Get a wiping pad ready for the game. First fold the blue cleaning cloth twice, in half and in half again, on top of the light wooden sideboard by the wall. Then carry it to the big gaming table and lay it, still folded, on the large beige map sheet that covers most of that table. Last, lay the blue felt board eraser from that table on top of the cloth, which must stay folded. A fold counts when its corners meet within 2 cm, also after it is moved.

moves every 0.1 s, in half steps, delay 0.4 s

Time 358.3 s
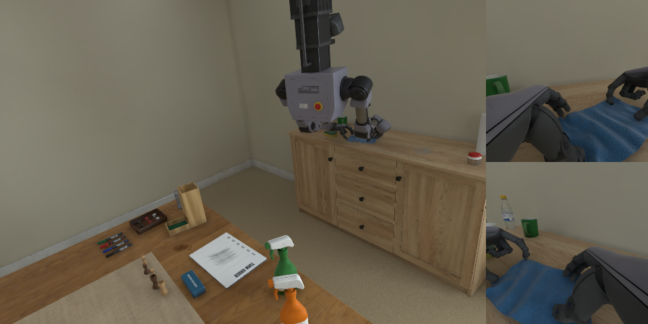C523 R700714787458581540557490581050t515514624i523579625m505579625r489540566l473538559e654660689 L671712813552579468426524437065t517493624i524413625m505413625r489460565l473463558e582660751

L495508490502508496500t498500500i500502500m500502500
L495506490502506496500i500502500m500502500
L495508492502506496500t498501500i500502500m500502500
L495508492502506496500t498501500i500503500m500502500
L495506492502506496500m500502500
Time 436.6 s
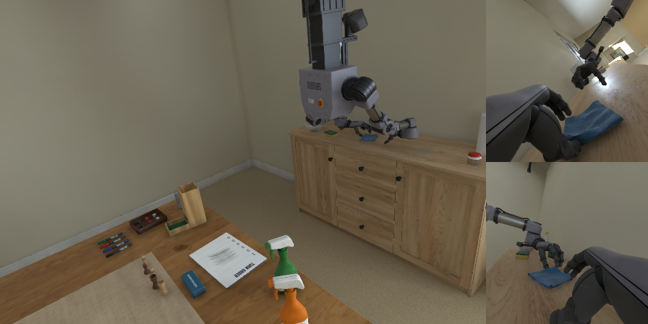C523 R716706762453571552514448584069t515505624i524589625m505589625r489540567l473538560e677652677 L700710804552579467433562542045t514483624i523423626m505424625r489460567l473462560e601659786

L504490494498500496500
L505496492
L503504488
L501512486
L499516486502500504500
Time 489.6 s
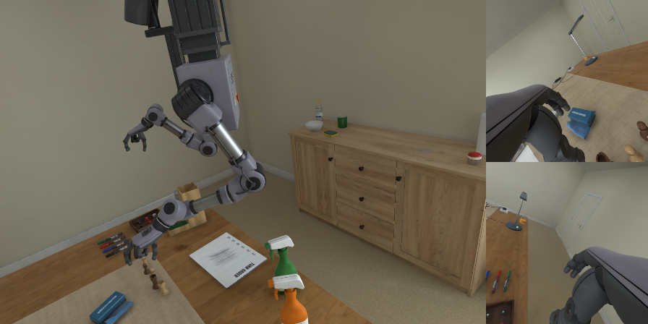C523 R340615626480597490402480501069t515505624i524589625m505589625r489540567l473538560e434626626 L377675479473595484584531544070t515496625i524411625m505410626r489460566l473463559e489620505

hold
hold
hold
hold
hold
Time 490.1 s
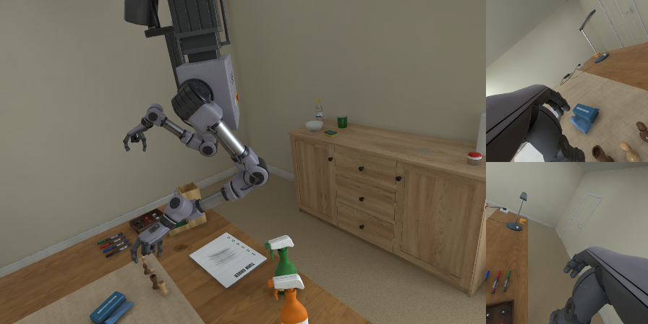C523 R339615626480597490402480501069t515505624i524589625m505589625r489540567l473538560e434626626 L380675481472594481578534552070t515496625i524411625m505410626r489460566l473463559e491618509

hold
hold
hold
hold
hold
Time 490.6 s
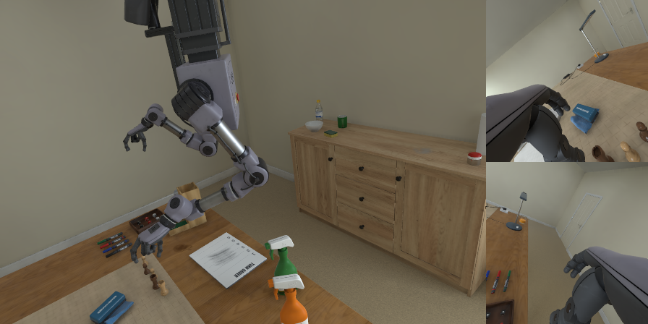C523 R339615626480597490402480501069t515505624i524589625m505589625r489540567l473538560e434626626 L380674481472594482578534552070t515496625i524411625m505410626r489460566l473463559e491618509

hold
hold
hold
hold
hold
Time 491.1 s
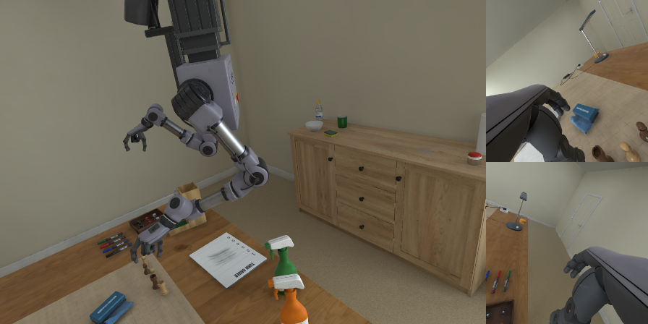C523 R339615626480597490402480501069t515505624i524589625m505589625r489540567l473538560e434626626 L380674481472594482578534552070t515496625i524411625m505410626r489460566l473463559e491618509

done
